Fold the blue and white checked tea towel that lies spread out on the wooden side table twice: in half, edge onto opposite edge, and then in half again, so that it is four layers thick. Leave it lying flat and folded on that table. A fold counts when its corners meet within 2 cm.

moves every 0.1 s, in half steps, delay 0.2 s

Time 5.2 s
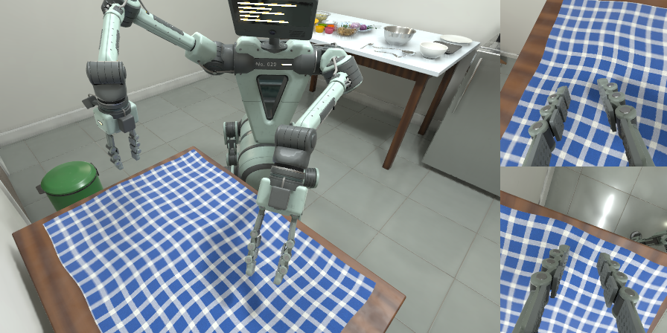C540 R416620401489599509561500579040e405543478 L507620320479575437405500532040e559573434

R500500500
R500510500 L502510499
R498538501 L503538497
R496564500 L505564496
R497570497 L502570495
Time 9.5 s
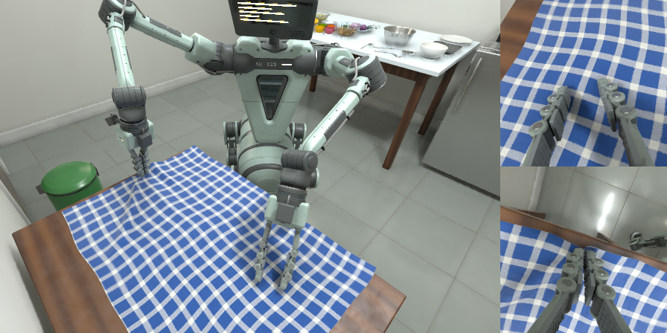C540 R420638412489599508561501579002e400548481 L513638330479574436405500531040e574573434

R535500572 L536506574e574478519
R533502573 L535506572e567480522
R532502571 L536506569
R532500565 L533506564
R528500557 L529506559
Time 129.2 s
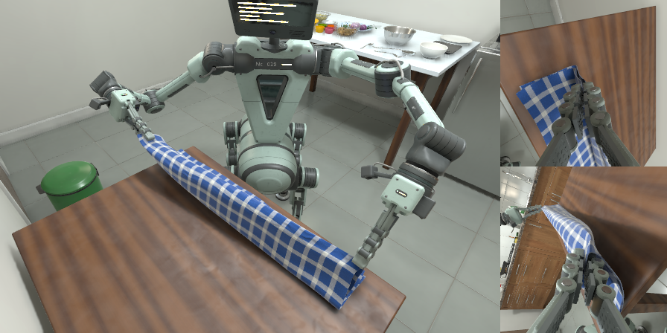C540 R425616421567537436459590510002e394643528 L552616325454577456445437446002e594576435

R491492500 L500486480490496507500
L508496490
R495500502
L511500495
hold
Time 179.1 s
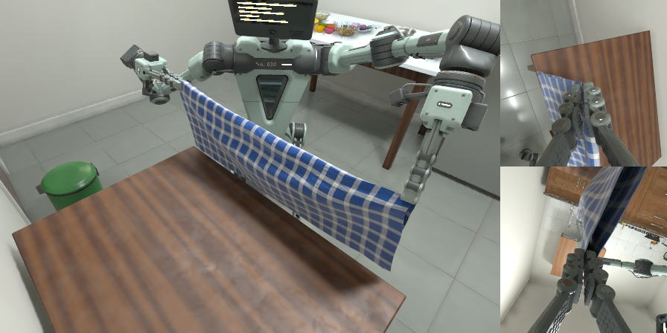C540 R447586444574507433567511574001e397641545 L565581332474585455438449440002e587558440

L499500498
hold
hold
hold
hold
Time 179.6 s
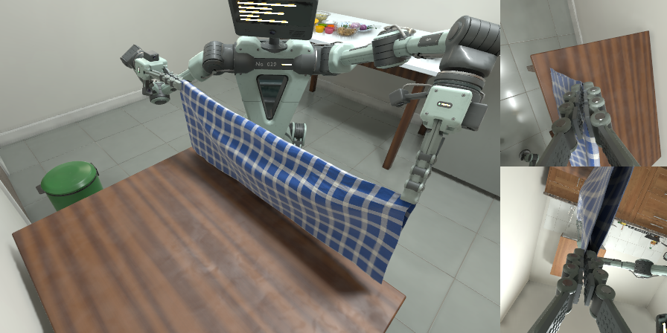C540 R447586444574507433567511574001e397641545 L565581332473585454438449440002e589558440

hold
hold
hold
hold
hold
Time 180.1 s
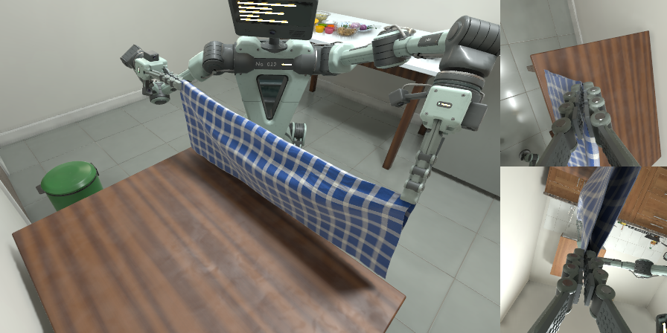C540 R447586444574507433567511574001e397641545 L565581332473585454438449440002e589558440

hold
hold
hold
hold
hold
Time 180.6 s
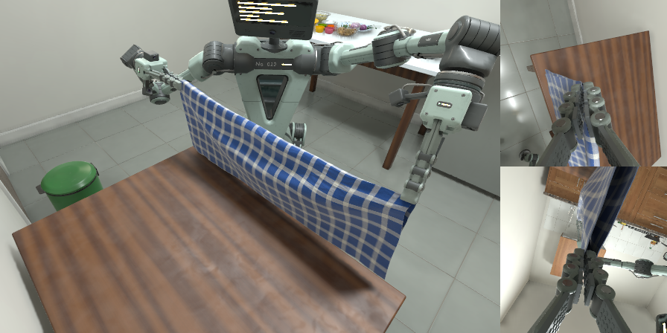C540 R447586444574507433567511574001e397641545 L565581332473585454438449440002e589558440

hold
hold
hold
hold
hold
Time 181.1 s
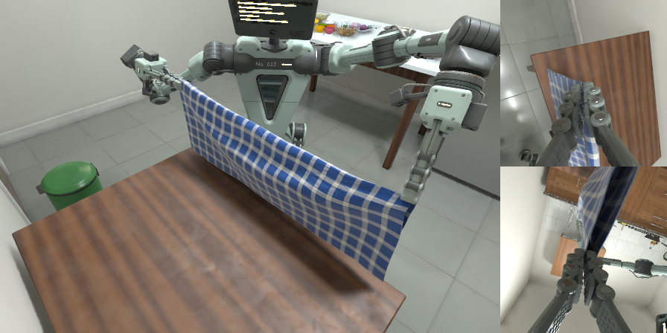C540 R447586444574507433567511574001e397641545 L565581332473585454438449440002e589558440

hold
hold
hold
hold
hold
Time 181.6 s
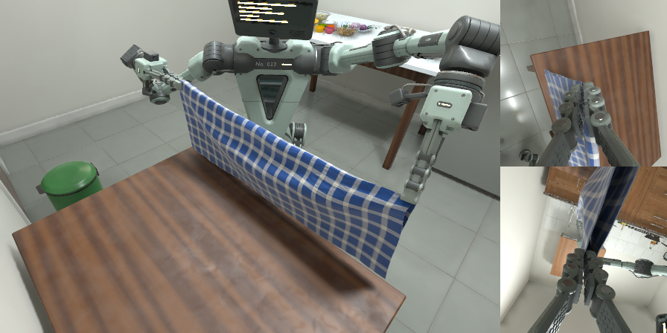C540 R447586444574507433567511574001e397641545 L565581332473585454438449440002e589558440

hold
hold
hold
hold
hold
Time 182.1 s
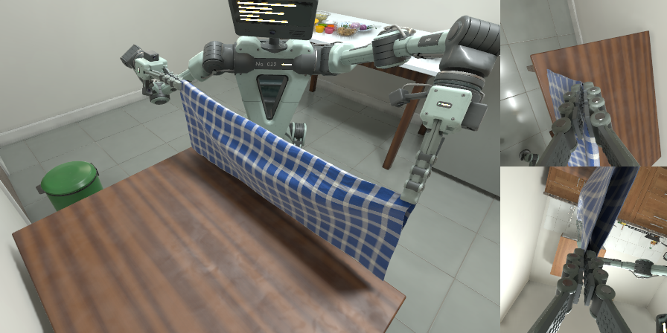C540 R447586444574507433567511574001e397641545 L565581332473585454438449440002e589558440

hold
hold
hold
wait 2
R489510490496500502500 L492510493499500503500
R477520479495500504500 L483520481495500504500
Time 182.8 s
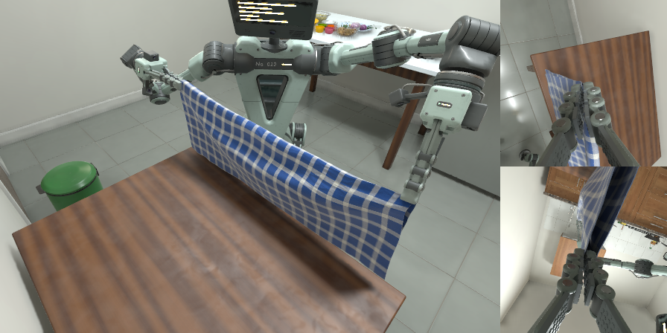C540 R447586444574507433567511574001e397641545 L565581332473585454438449440002e589558440

R472524473495500504500 L472524473492500506500
R469522470495500504500 L466520469491500509500
R465522467 L463520462490500511500
R462524465 L459524457488500512500
R462528465 L459528457484500514500
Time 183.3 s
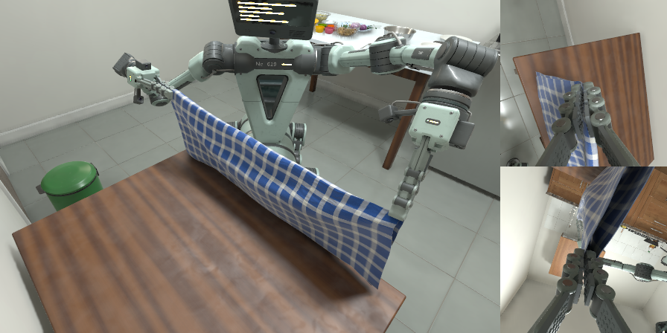C540 R440591437574507433566516574001e397643543 L559586326468580450442442443002e587561438

R462530465 L459530459485500516500
R465536466 L462536460485500516500
R465540467e496498491 L460542461484500514500
R470542472499500503500e498500495 L469542466486498513500
R473544475497500503500 L472544471490500511500
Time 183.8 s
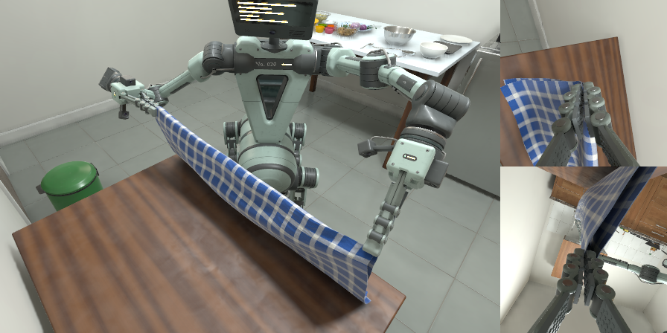C540 R431598428574507433566515574001e396643539 L548594316460570441449429451002e582570435

R477542478495500504500 L476542476493500508500
R483536481494500507500 L480538480494500507500
R491520491 L491520489495500504500
hold
hold
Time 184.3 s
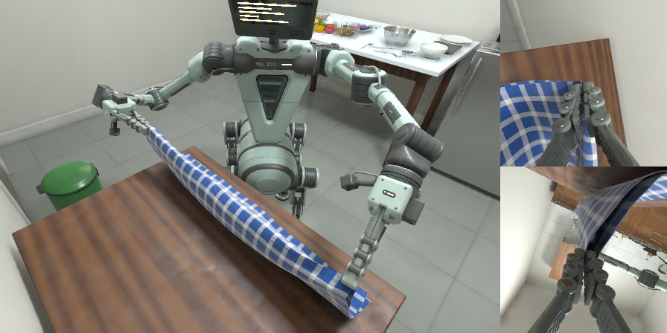C540 R424610422574507433565520574001e397644536 L541605309453561436456421457002e577580432

hold
hold
hold
L500500500
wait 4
R502510504489500509500 L503510503
R505522506479498521500 L507522506501502502500
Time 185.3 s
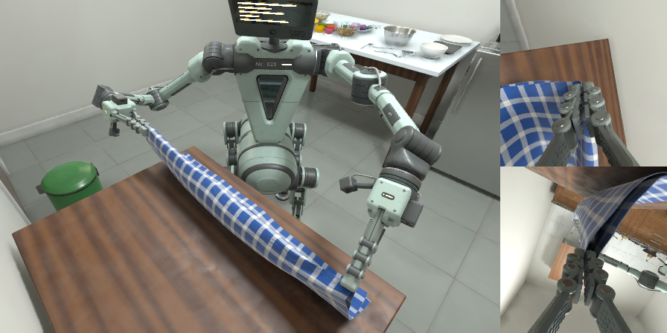C540 R424610421574507433565521573001e397645536 L540606308453560435457420458002e578580432

R510526507474498525500 L510526507
R509524505475498527500 L510526507501502502500
R510522507477496526500 L510524507
R510522508477496526500 L509524509501502502500
R510520508477496526500 L510524508
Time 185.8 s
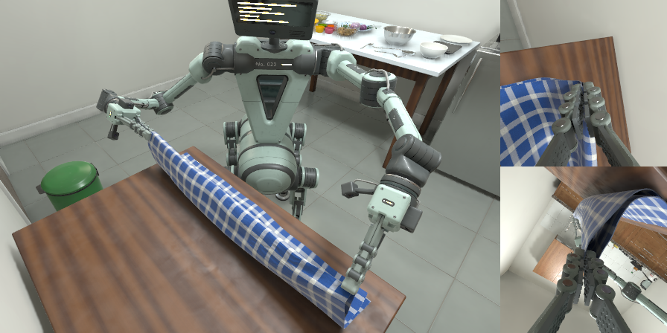C540 R426615423573508432558544568001e401650537 L542611310452560436457420458002e585582433

R510518508477496526500 L512522508501502502500
R510518508477496526500 L510520508503504501500
R510518508477494526500 L510520508
R510516508478494528500 L513518509503502501500e518498505
R513514509479496527500 L513518509e520500504
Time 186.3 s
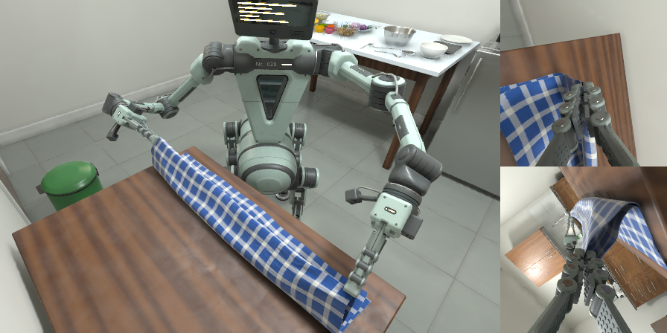C540 R429621425573511433542571557001e406655537 L545617312450560437457420458002e592585434

R514514511478496525500 L513516509500502500500
R514516511477494526500 L513518509503502501500
R513516509478494528500 L516518510503502501500
R516514510479494527500 L516516510503504501500
R517514512479492527500 L516516510
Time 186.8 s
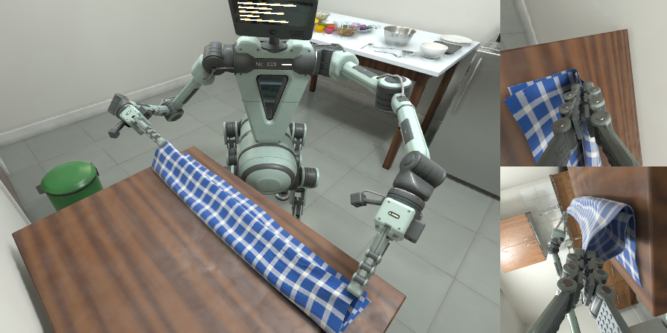C540 R432625428573515434519589541001e411659538 L549623314449561439456421457002e597586435

R517514512479492527500 L514518511502502499500
R517514512479492527500 L515518513504502498500
R517514514482492528500e506502513 L517516512504504500500
R517514514482492528500e506500513 L517516514504504500500
R520514515480490529500e509502511 L517518514504502500500
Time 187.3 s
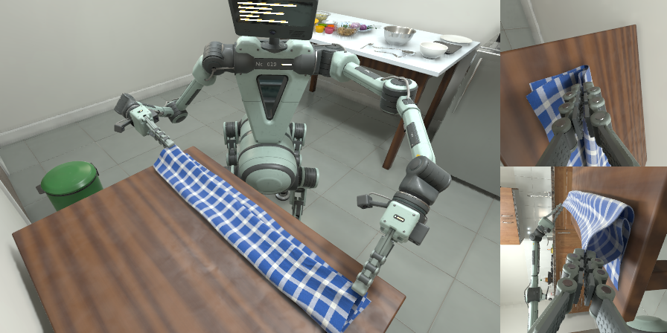C540 R436629430573520435495597524001e415661540 L552627317448562442455422457002e602588436

R520514515482490528500 L517516514505504498500
R517512514485490525500 L517516512505504498500
R510508508491494515500 L510508508
L503504503
hold
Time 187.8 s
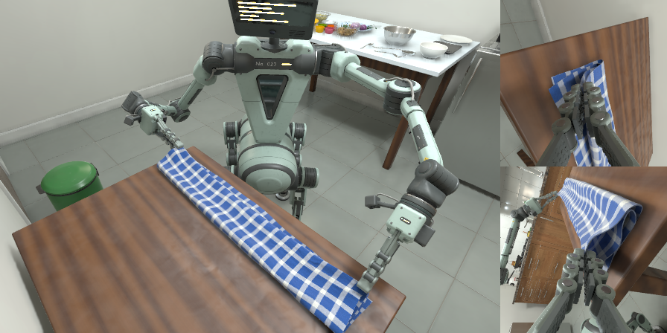C540 R442633435572528437466594504001e417662543 L558632321446565447453424455002e605589438

R500498500500500500500
R500498500
hold
hold
R502506499499500503500 L504506500503500497500
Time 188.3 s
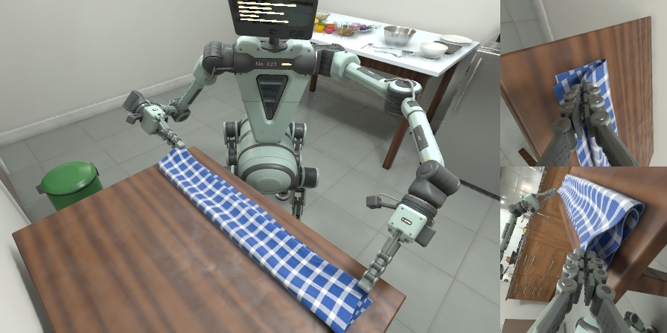C540 R442633435572529437464593502001e417662543 L558632322446566447453425454002e606589438

R506510499497500503500 L507512501505500496500
R508512499497498503500 L507514501506500495500
R506512499498498505500 L509514500506500495500
R504512500498498505500 L506514499504500494500
R507508501497498503500 L504512500504500494500
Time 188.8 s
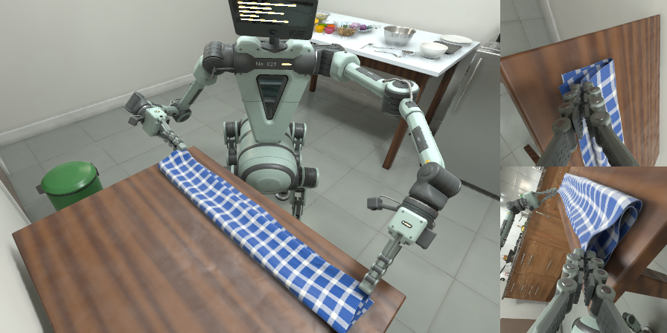C540 R443635435572530437462592500001e418662543 L559635322448569450450428452002e604590437

L504506500
R500502500 L502502499
hold
hold
hold
hold
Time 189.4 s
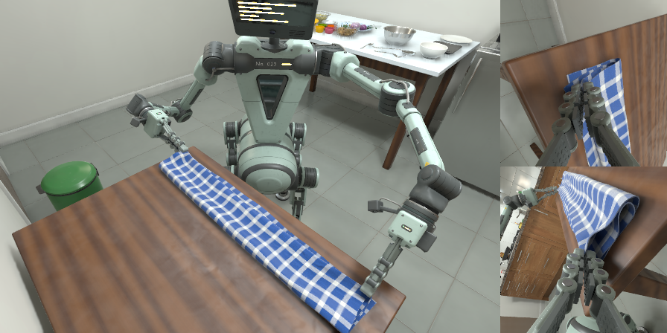C540 R444637435572531437460592499001e419663544 L560637322450572451448431450002e601590436

hold
R503494501500500500512
R503490503
R501492502
hold
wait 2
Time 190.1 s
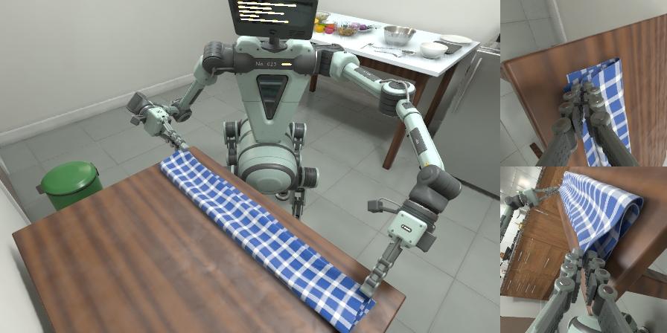C540 R445636435572531437460592499009e418662544 L560637322450572451448431450002e601590436

R496498506
R490498511
R485498516
R483498516
R481496517
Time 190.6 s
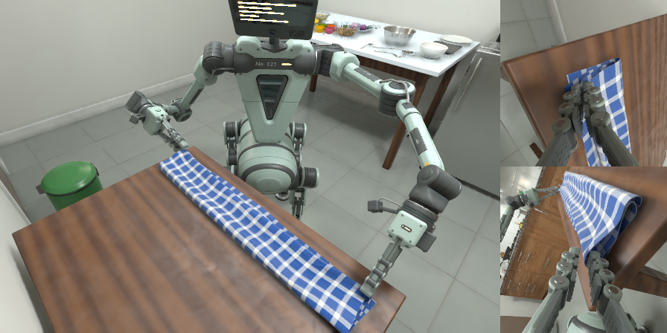C540 R444635437572531437460592499013e419662544 L560637322450572451448431450002e601590436

R482492519502502499500
R480486520504502498500
R480484520505502496500
R488490512
hold
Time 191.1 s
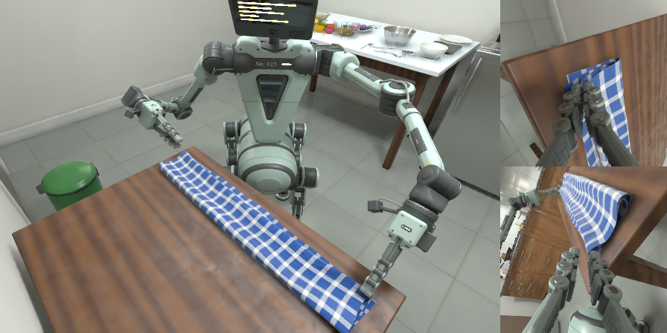C540 R438633442571531437460592500013e419661547 L560637322450572451448431450002e601590436

R500500500
hold
R502498499502500499500
R509492491510502498500
R517484484519504498500
R523486478525506497500
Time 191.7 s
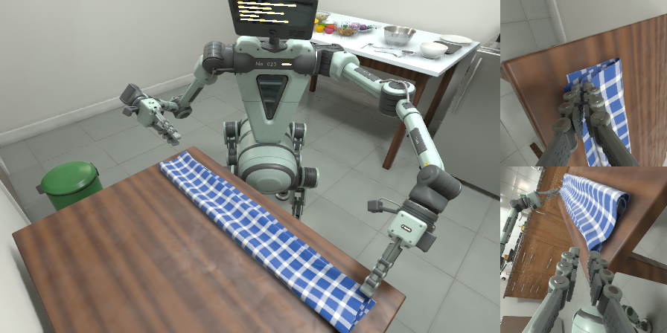C540 R437632443571531437462593504013e418660548 L560637322450572451448431450002e601590436

R527490477527510497500
R526498475525510497500
R524504476523508496500
R520512480519506498500
R514518487515506500500
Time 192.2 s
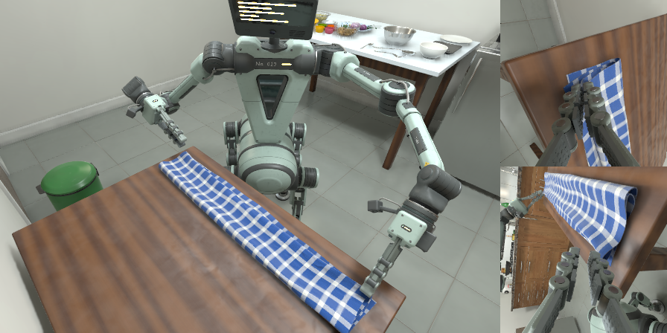C540 R444629437568544441466590528013e406653543 L560637322450572451448431450002e601590436

R507518492509504500500
R503518497504502500500
R500518500
R500516500
R500514500
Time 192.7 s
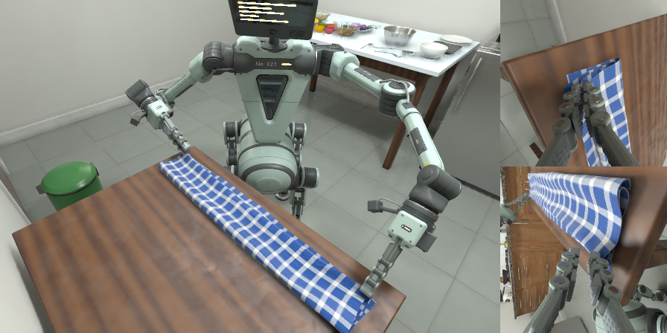C540 R447634434566550444467586538013e401649540 L560637322450572451448431450002e601590436

R500512500
hold
hold
hold
hold
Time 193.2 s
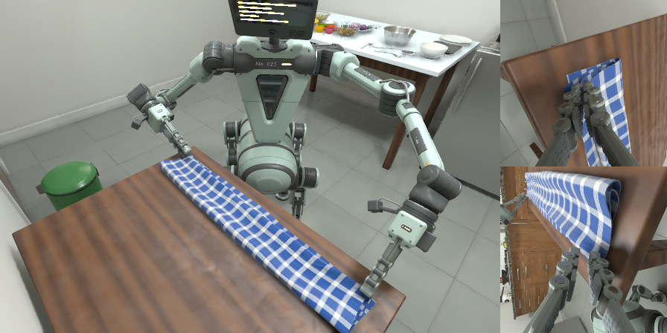C540 R447637434566550444467587538013e403650542 L560637322450572451448431450002e601590436

R500502500
R500504500
L502500499
L505502498499500503500
L505502496497500503500
L505500496495498504513
L500494496
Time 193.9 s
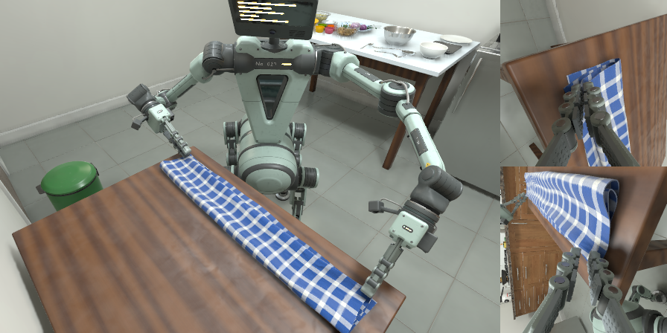C540 R447637434566550444467587538013e403650542 L561637321450571451449430451002e601590436

L498490495
hold
hold
hold
L501500502
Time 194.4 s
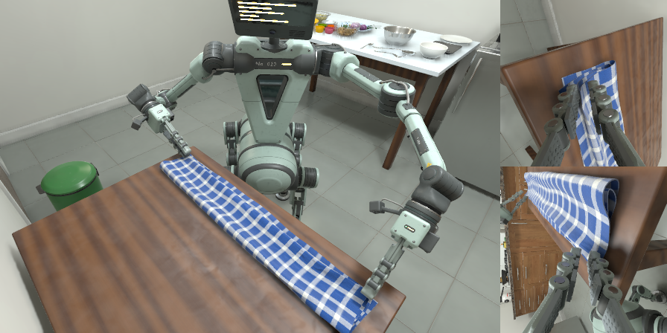C540 R447637434566550444467587538013e403650542 L561636320449570449450428451015e601591436

L504500505
L510500508
L515498513
L516496515
L516494515502502499500
L516492517
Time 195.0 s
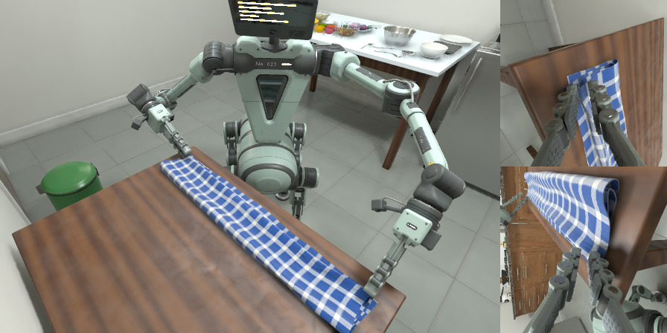C540 R447637434566550444467587538013e403650542 L563635322449570449450428451015e605590438

L519486518503500497500
L517482519505500496500
L509488511
hold
hold
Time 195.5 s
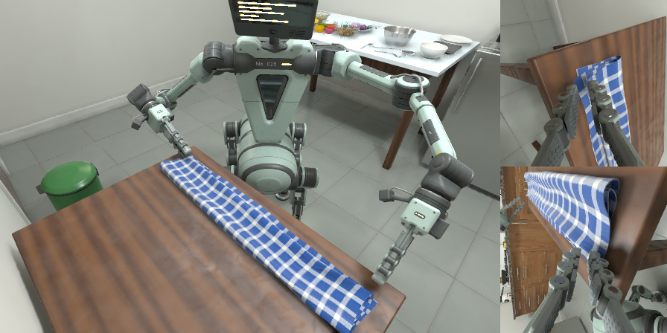C540 R447637434566550444467587538013e403650542 L567632327450572451448430450015e612587441

hold
L490490493
L479482488
L473484484
L471494480
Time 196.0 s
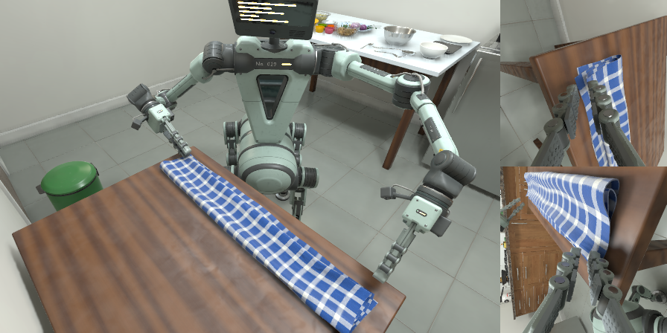C540 R447637434566550444467587538013e403650542 L567631327450572452448431450015e611586440

L471504480
L474508481
L483514486
L491518491
L498520495
